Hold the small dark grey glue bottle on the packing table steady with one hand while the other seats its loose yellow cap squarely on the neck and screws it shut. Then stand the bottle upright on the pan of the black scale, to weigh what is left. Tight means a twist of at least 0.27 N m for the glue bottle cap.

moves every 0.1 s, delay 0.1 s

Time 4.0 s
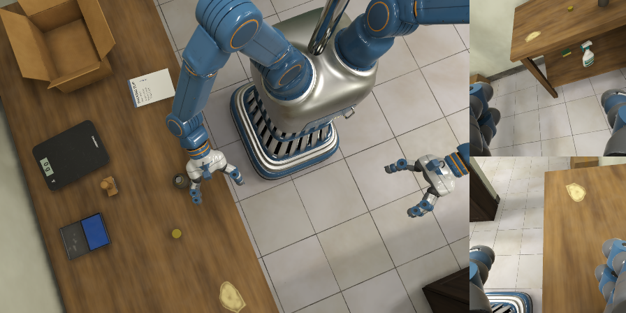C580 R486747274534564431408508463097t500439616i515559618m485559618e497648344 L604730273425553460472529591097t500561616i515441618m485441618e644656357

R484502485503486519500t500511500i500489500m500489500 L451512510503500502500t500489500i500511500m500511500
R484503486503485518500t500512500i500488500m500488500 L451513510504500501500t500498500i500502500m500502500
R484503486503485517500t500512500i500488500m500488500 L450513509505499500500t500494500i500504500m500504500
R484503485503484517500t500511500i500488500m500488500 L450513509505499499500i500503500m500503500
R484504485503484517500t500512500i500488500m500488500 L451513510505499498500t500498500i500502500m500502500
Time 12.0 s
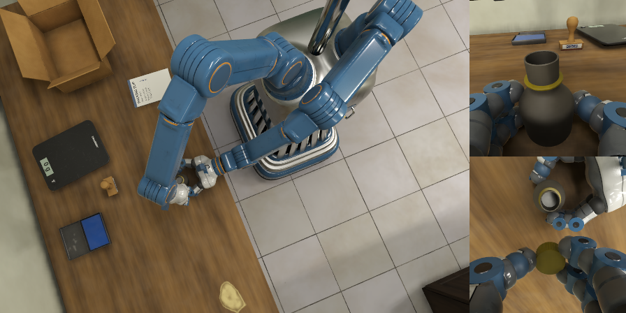C580 R454762275500600500600500492018t500478615i515519617m484520617e485660329 L457788285408520467466500594042t500532615i515468617m485467617e557723326

R502510521501492500500
R501511515501496500500
R501510509
R501506504
hold
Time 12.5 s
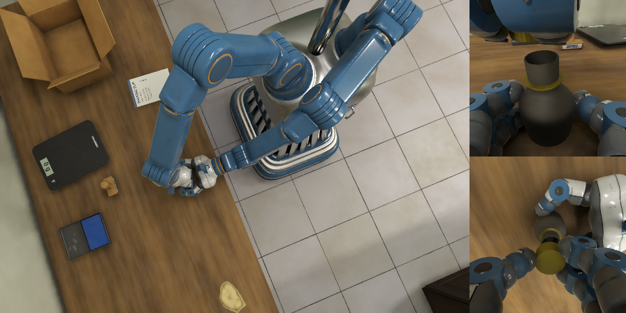C580 R455768284500600500600500503018t500478615i515519617m484520617e484659331 L457788285408520467466500594042t500532615i515468617m485467617e557723326

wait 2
R500501501
R500503502
R500504501
R500505500i497494497m504493497
R500505500
